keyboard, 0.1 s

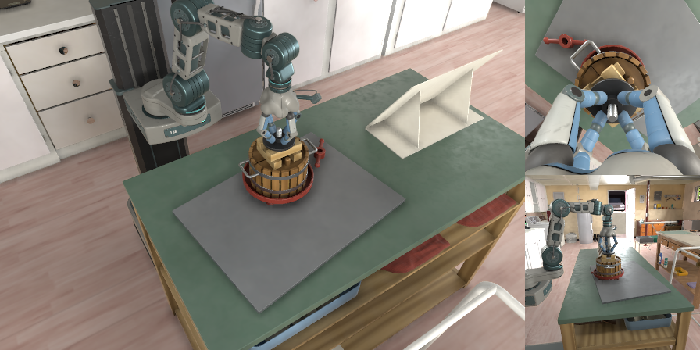R 38 762 910, 0 100 0, -82 0 -58, 31, tips 0 -25 156, 25 0 157, 0 25 157, -25 0 157. Base. Camera 1832, -1 71 70, 100 1 0

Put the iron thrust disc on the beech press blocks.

> z7 thumb 0 -3 0 index 3 0 0 middle 0 3 0 ring -3 0 0
